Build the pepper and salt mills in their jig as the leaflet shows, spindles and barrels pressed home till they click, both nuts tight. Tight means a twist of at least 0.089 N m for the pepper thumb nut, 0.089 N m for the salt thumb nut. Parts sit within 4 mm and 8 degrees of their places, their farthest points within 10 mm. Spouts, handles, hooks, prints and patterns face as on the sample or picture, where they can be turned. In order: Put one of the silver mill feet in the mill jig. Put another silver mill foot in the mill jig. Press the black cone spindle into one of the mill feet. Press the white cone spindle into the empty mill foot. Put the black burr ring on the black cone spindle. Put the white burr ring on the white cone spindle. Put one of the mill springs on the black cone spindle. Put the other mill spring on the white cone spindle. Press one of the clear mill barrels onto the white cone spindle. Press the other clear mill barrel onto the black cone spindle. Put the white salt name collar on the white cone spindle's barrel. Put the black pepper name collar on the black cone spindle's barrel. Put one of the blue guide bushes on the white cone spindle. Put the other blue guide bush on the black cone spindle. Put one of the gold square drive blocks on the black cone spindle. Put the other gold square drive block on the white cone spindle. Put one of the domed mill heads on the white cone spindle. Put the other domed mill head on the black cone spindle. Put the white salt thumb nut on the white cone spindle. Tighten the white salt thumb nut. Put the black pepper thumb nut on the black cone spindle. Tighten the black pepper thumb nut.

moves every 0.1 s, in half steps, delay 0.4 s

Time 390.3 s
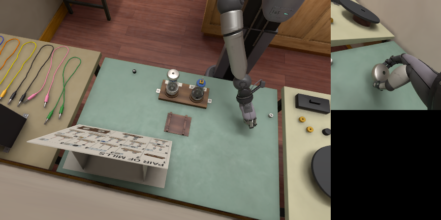C567 R600708331534594496509493401048t513508604i520569606m505569605r492532549e561620408

R489498509498498491500
hold
hold
hold
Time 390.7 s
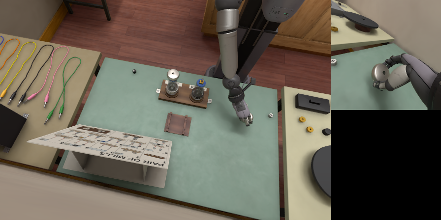C567 R596707334546589496512489401048t513508604i520569606m505569605r492532549e559620409

hold
R501472502
R496444505499500502500
R482412511498496506500
R466392523499494510500
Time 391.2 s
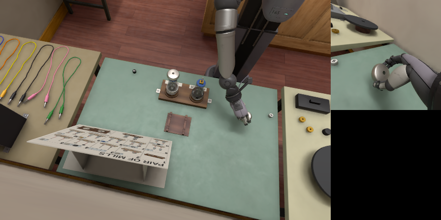C567 R595707334548588496512489401048t513508604i520569606m505569605r492532549e558620410

R446384534499488518500
R433382542498484527500
R420390549498480533500e545392551
R410398556499476537500e544404553
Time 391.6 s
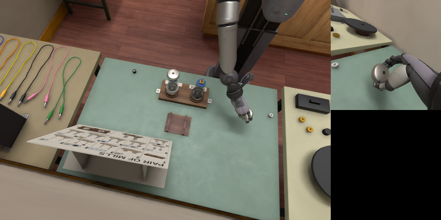C567 R593699335547588496513488402048t513508604i520569606m505569605r492532549e559614411

R402410562499474539500e538420555
R396420567498474541500
R392434572498476541500
R389448577499476537500
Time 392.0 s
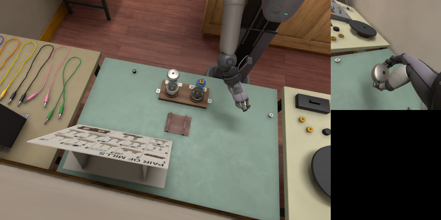C567 R582681341535594498523490403048t513508604i520569606m505569605r492532549e563597419

R390468579499480531500
R395486579499484525500
R415502568e473496540
R438510552
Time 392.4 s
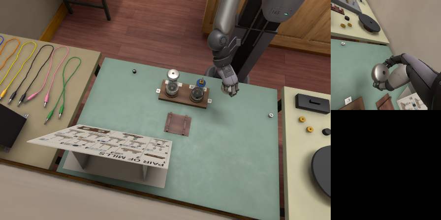C567 R564669352513599500538495408048t513508604i520569606m505569605r492532549e568585428

R467510532
R485504514
R496500505
hold
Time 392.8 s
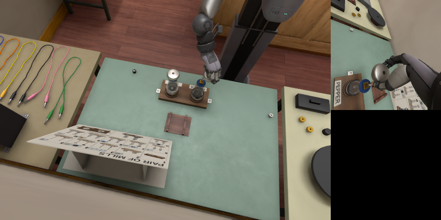C567 R547667364501600500546499411048t513508604i520569606m505569605r492532549e564582437

hold
hold
R502502501
R502506501
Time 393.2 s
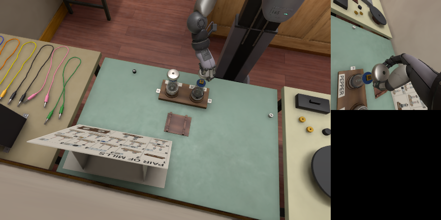C567 R544668367500600500546500411048t513508604i520569606m505569605r492532549e562582438

R502510501
R502512501
R502514501
R502514501
R504514501
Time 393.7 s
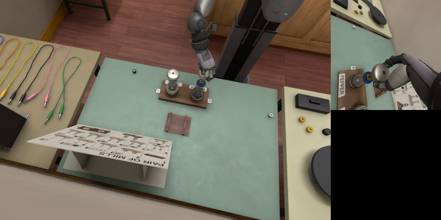C567 R544668367500600500546500411048t513508604i520569606m505569605r492532549e562582438

R504514501
R502514501
R502514501
R502512501
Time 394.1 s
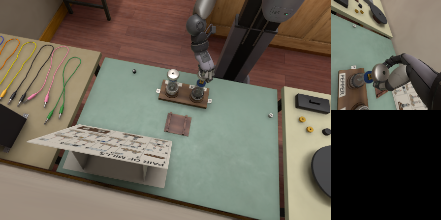C567 R544671367500600500546500411048t513508604i520569606m505569605r492532549e561584438

R502512501
R502514501
R502514501
R502514501
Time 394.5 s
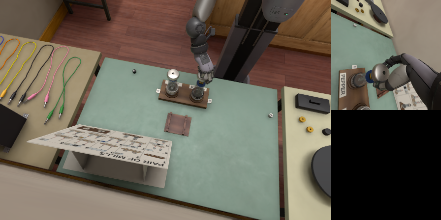C567 R544673367500600500546500411048t513508604i520569606m505569605r492532549e560585437

R502514501
R502514501
R502514501
R502510501
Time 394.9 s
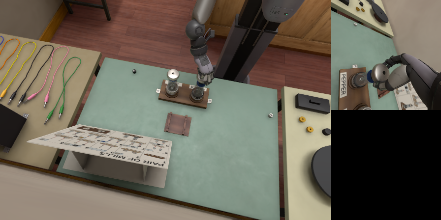C567 R544676367500600500546500411048t513508604i520569606m505569605r492532549e559586437

hold
hold
hold
R504500501500502500500
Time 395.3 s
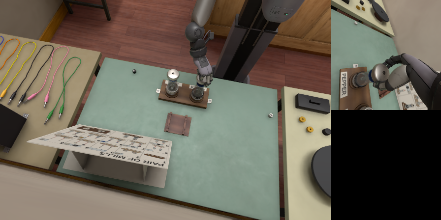C567 R544678367500600500546500411048t513508604i520569606m505569605r492532549e557587437

R504500501500514500500
R502500501500528500500
R502502501500538500500
R502502501500542500500
R502502501500544500500
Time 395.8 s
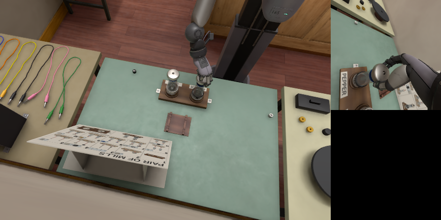C567 R544679367500600500546500411048t513508604i520569606m505569605r492532549e557588436

R502500501500542500500
R502500501500534500500
R502500501499526502500
R504500501499518502500
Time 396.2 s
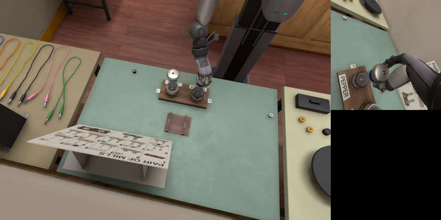C567 R544679367500600500527499404048t513508604i520569606m505569605r492532549e558586438

R504502501500516500500
R504500501500514500500
R502500501500516500500
R502500501500524500500
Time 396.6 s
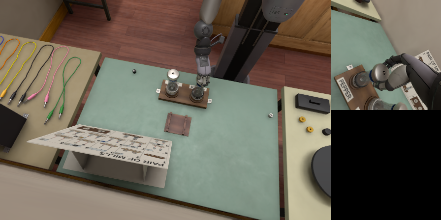C567 R544679367500600499509499400048t513508604i520569606m505569605r492532549e560584439

R502500501500534500500
R502502501500540500500
R502502501500544500500
R504504501502544501500
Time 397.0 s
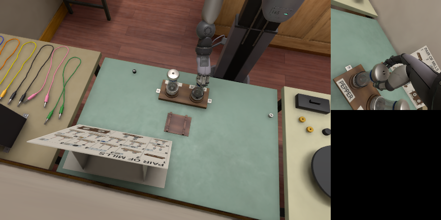C567 R544680367500600499500499400048t513508604i520569606m505569605r492532549e560584439

R502502501502544501500
R504504501500544500500
R501502502500544500500
R503504503500544500500
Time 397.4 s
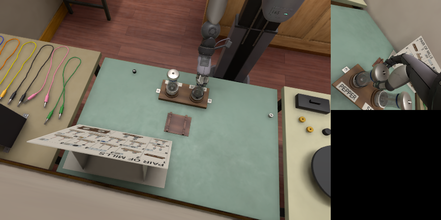C567 R544680367500600499479499402048t513508604i520569606m505569605r492532549e562583439

R503504503500542500500
R502498501500494500500
R502498501500480500500
hold
